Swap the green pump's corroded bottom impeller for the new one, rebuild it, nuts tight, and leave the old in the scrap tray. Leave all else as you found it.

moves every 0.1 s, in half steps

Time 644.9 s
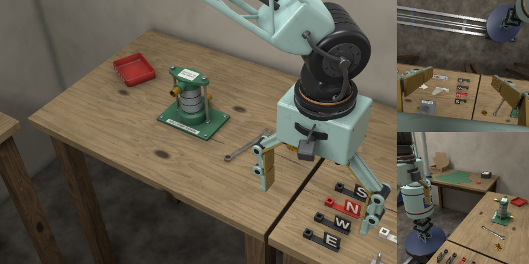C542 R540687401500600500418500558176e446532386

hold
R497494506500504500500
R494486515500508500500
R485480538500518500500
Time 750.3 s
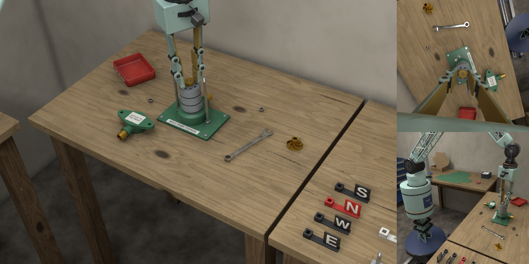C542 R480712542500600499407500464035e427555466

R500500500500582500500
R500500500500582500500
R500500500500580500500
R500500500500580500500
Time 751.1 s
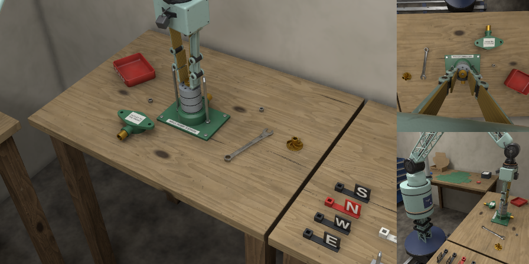C542 R480712542500600500435500576035e427555466

R500500500500582500500
R500500500500580500500
R500500500500580500500
R500500500500582500500
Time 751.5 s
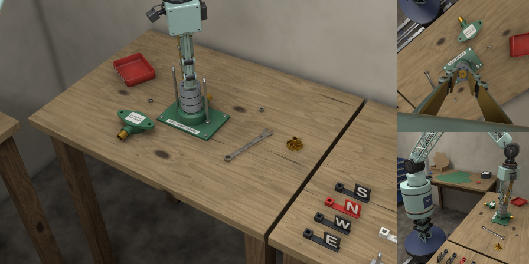C542 R480712542500600500490500600035e427555466

R500500500500582500500
R500500500500580500500
R500500500500580500500
R500500500500580500500
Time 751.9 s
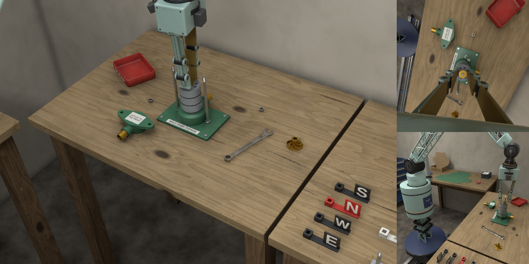C542 R480712542500600500549500587035e427555466

R500500500500582500500
R500500500500582500500
R500500500500580500500
R500500500500580500500
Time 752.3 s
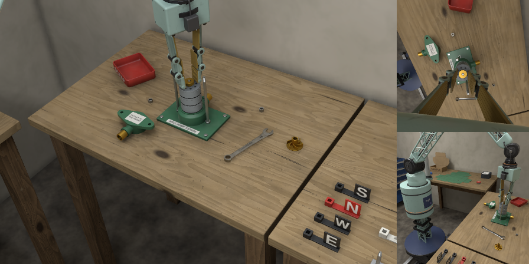C542 R480712542500600500590500543035e427555466

R500500500500580500500
R500500500500580500500
R500500500500582500500
R500500500500576500500
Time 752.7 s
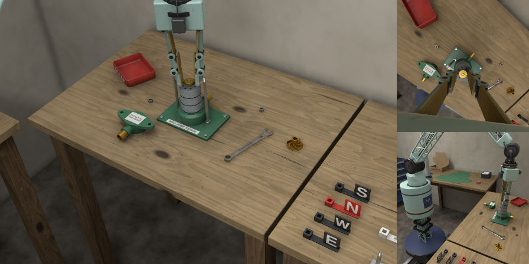C542 R480712542500600500599500483035e427555466

R500500500500546500500
R500500500500516500500
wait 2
R500500500500500500479
hold
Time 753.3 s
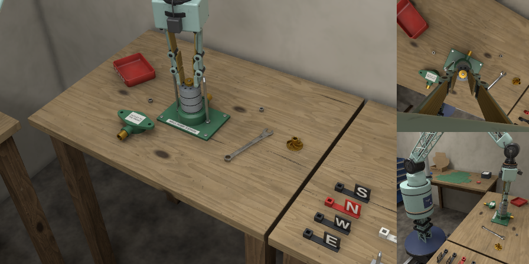C542 R480712542500600500595500469035e427555466

hold
hold
hold
hold
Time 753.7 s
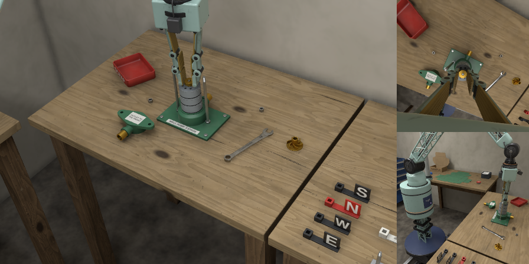C542 R480712542500600500595500469025e427555466

R500500500500494500500
R500500500500464500500
R500500500500434500500
R500500500500422500500
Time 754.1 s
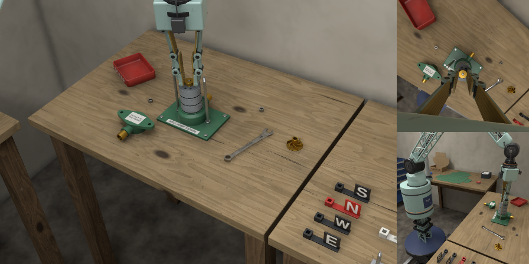C542 R480712542500600500600500495025e427555466

R500500500500420500500
R500500500500418500500
R500500500500418500500
R500500500500420500500
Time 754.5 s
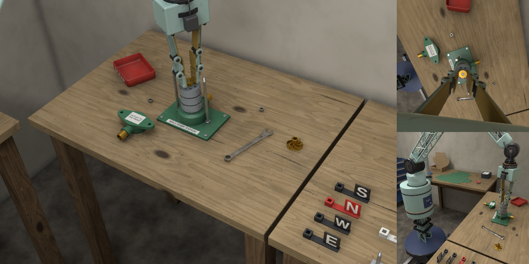C542 R480712542500600500585500553025e427555466

R500500500500420500500
R500500500500418500500
R500500500500418500500
R500500500500420500500
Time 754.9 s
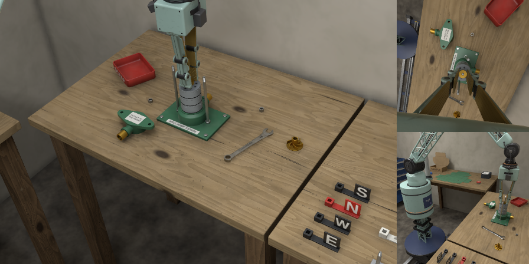C542 R480712542500600500539500592025e427555466

R500500500500420500500
R500500500500418500500
R500500500500418500500
R500500500500420500500
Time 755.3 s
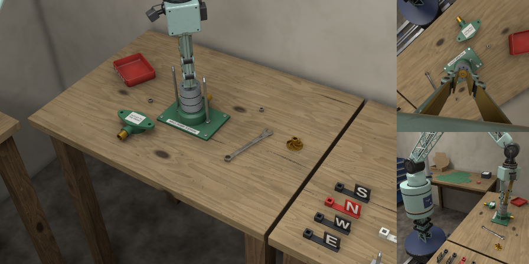C542 R480712542500600500478500598025e427555466

R500500500500420500500
R500500500500418500500
R500500500500418500500
R500500500500420500500
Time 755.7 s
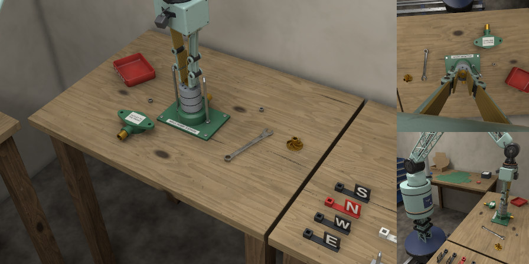C542 R480712542500600500426500567025e427555466

R500500500500420500500
R500500500500418500500
R500500500500418500500
R500500500500418500500
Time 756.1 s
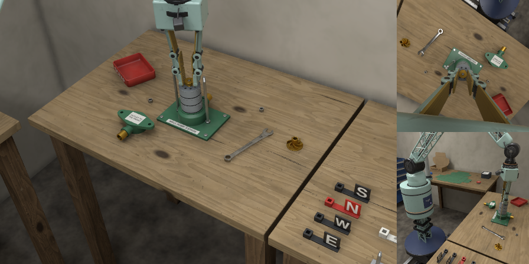C542 R480712542500600500401500513025e427555466

R500500500500420500500
R500500500500420500500
R500500500500420500500
R500500500500418500500
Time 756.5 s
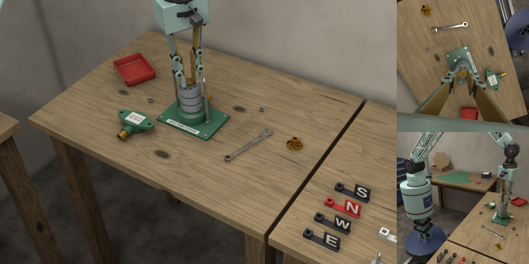C542 R480712542500600500408500460025e427555466

R500500500500418500500
R500500500500420500500
R500500500500420500500
R500500500500418500500
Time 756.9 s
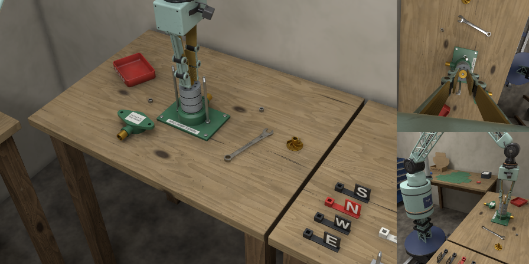C542 R480712542500600500454500411025e427555466

R500500500500418500500
R500500500500420500500
R500500500500420500500
R500500500500418500500
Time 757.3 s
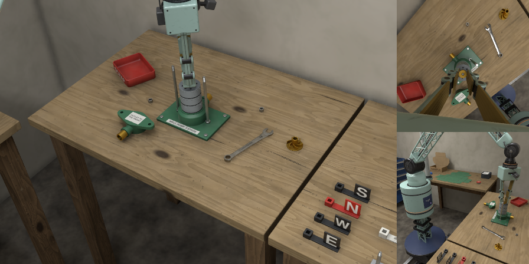C542 R480712542500600500514500401025e427555466

R500500500500418500500
R500500500500420500500
R500500500500438500510
R500500500500470500509
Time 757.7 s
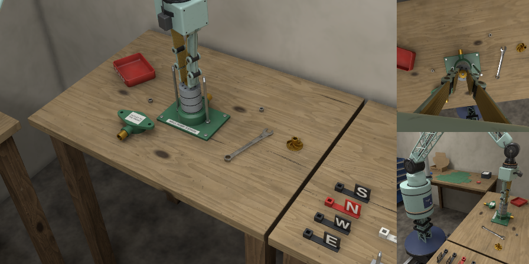C542 R480712542500600500565500424026e427555466

hold
R500500500500500500500
R500500500500518500500
R500500500500552500500
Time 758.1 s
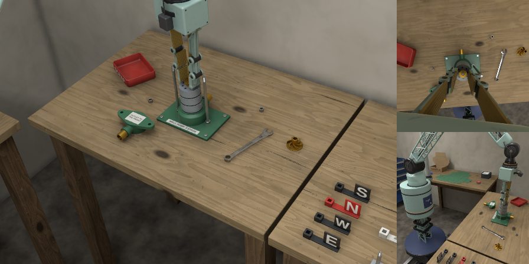C542 R480712542500600500564500423034e427555466

R500500500500574500500
R500500500500580500500
R500500500500582500500
R500500500500582500500
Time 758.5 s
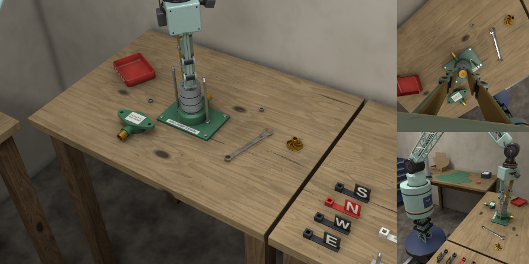C542 R480712542500600500511500401034e427555466

R500500500500582500500
R500500500500582500500
R500500500500580500500
R500500500500580500500
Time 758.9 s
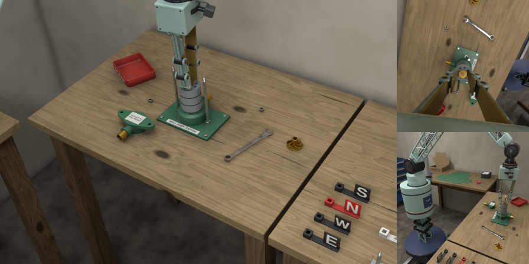C542 R480712542500600500451500413034e427555466

R500500500500580500500
R500500500500580500500
R500500500500582500500
R500500500500582500500
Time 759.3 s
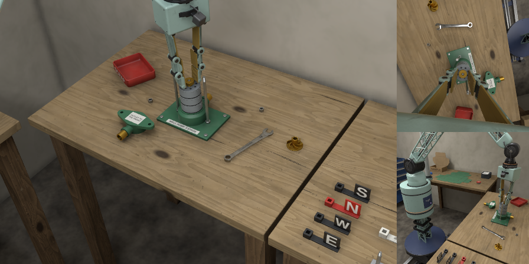C542 R480712542500600500410500457034e427555466

R500500500500580500500
R500500500500580500500
R500500500500580500500
R500500500500582500500
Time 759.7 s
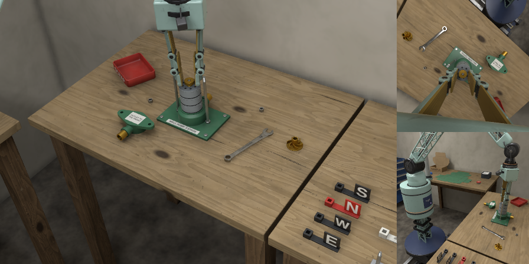C542 R480712542500600500400500509034e427555466

R500500500500582502500
R500500500500580502500
R500500500500580500500
R500500500500580500500
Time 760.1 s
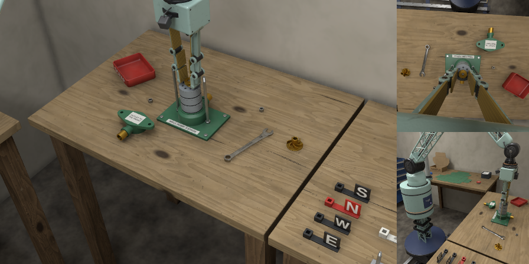C542 R480712542500600500429500571034e427555465

R500500500500580500500
R500500500500582500500
R500500500500582500500
R500500500500580500500
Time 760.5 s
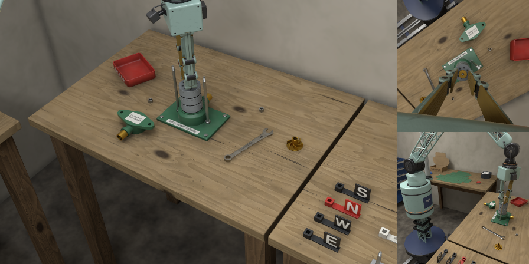C542 R480712542500600500483500599034e427554465

R500500500500580500500
R500500500500580500500
R500500500500580500500
R500500500500582500500
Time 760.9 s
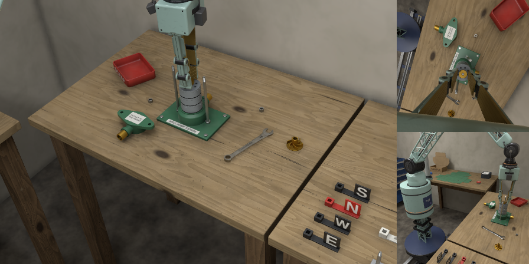C542 R480712542500600500542500591034e427554465

R500500500500582500500
R500500500500580500500
R500500500500580500500
R500500500500582500500
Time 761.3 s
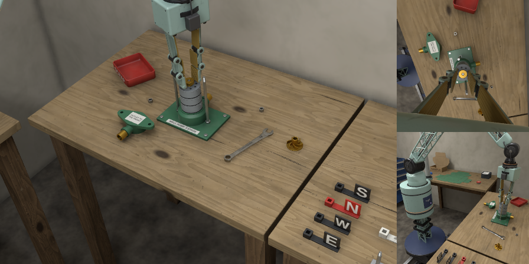C542 R480712542500600500587500549034e427554465

R500500500500582500500
R500500500500580500500
R500500500500580500500
R500500500500576500500
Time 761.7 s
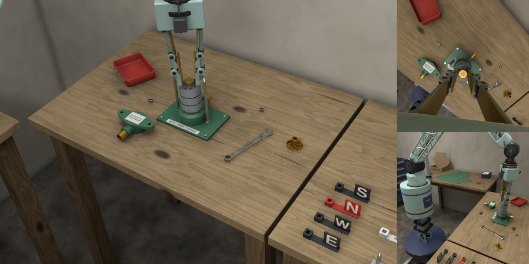C542 R480712542500600500600500490034e427554466

R500500500500548500500
hold
hold
hold
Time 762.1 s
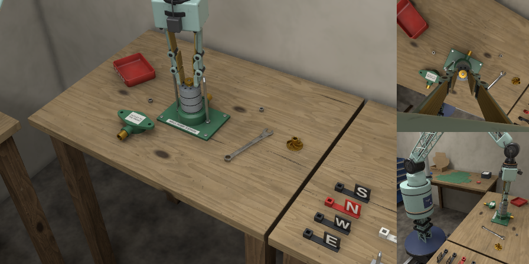C542 R480712542500600500595500469034e427555466

R500500500500500500479
hold
hold
hold
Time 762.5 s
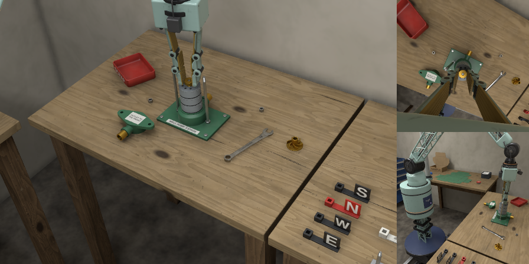C542 R480712542500600500595500469026e427555466

hold
hold
R500500500500480500500
R500500500500448500500
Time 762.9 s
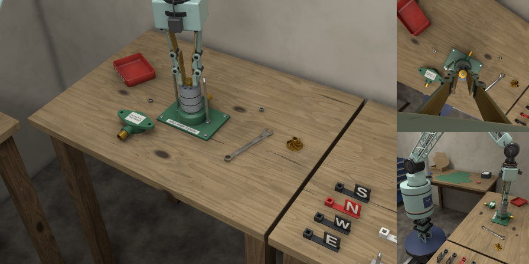C542 R480712542500600500598500480025e427554466

R500500500500426500500
R500500500500420500500
R500500500500420500500
R500500500500418500500
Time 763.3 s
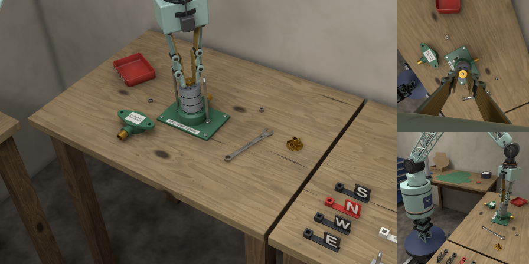C542 R480712542500600500595500532025e427554465

R500500500500418500500
R500500500500420500500
R500500500500420500500
R500500500500418500500
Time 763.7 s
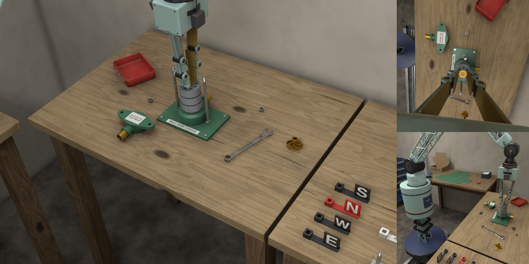C542 R480712542500600500553500585025e427554465

R500500500500418500500
R498500500500418500500
R498500500500420500500
R500500500500420500500
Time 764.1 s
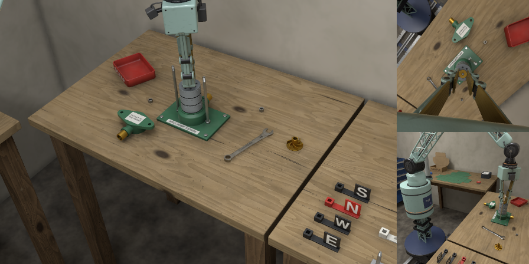C542 R480712542500600500494500600025e427554465

R500500500500420500500
R500500500500418500500
R498500500500418500500
R498500500500418500500
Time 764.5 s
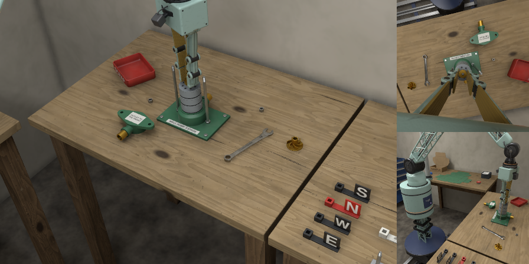C542 R480712542500600500437500578025e427554465

R498500500500420500500
R500500500500420500500
R500500500500418500500
R500500500500418500500
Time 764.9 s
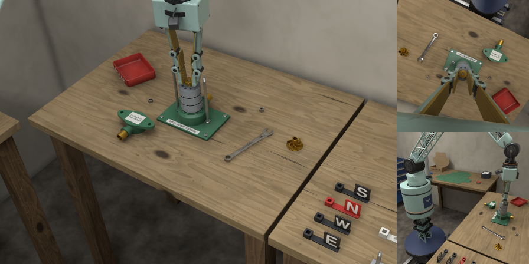C542 R480712542500600500404500527025e427555465

R500500500500420500500
R500500500500420500500
R500500500500418500500
R500500500500418500500
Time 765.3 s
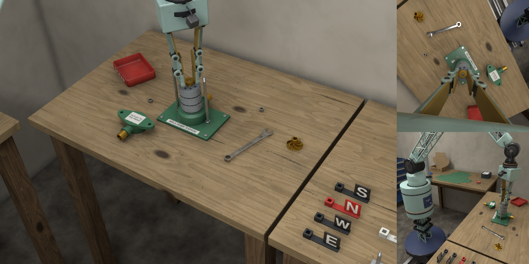C542 R480712542500600500406500467025e427555465

R500500500500420500500
R500500500500420500500
R500500500500418500500
R500500500500418500500
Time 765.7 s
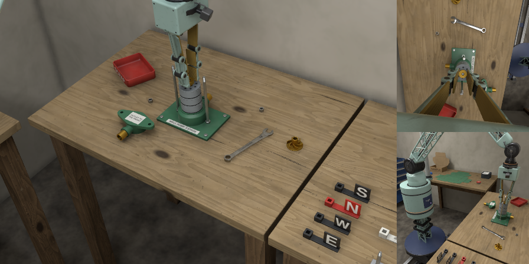C542 R480712542500600500442500418025e427555466

R500500500500420500500
R500500500500420500500
R500500500500418500500
R500500500500418500500
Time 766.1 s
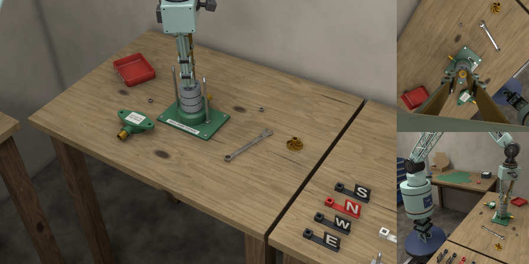C542 R480712542500600499500499400025e427555466

R500500500500420500500
R500500500500420500500
R500500500500418500500
R500500500500424500510
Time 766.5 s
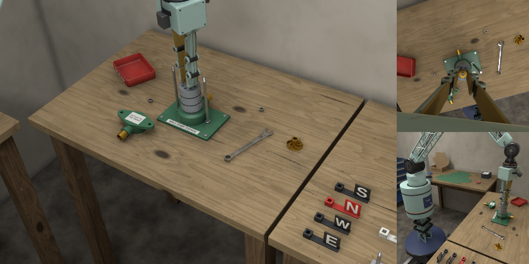C542 R480712542500600500557500418025e426554466

R500500500500454500509
R500500500500484500500
hold
R500500500500506500500
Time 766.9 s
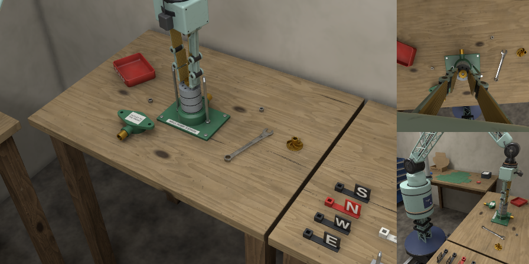C542 R480712542500600500568500426035e426554466

R500500500500534500500
R500500500500566500500
R500500500500580500500
R500500500500582500500
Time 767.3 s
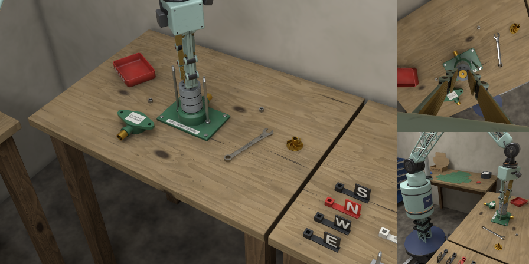C542 R480712542500600500526500403035e427555466

R500500500500582500500
R500500500500580500500
R500500500500580500500
R500500500500582500500
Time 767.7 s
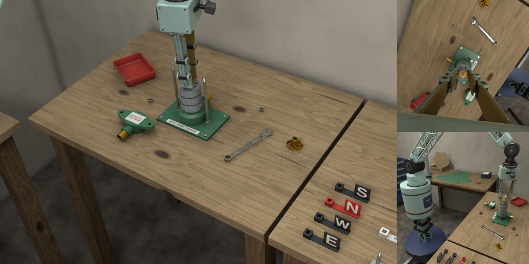C542 R480712542500600500473500404035e427555465

R500500500500582500500
R500500500500580500500
R500500500500580500500
R500500500500580500500
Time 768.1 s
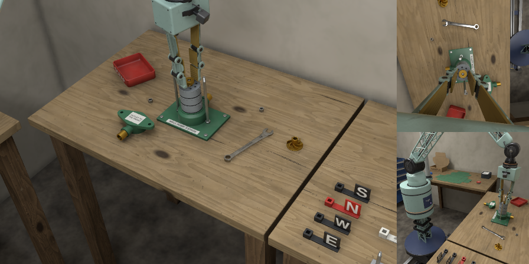C542 R480712542500600500422500437035e427555465

R500498500500582500500
R500500500500582500500
R500500500500580500500
R500500500500580500500
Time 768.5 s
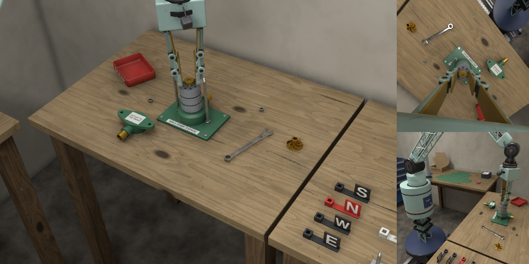C542 R480712542500600500400500501035e427554465

R500500500500580500500
R500500500500582500500
R500500500500582500500
R500500500500580500500
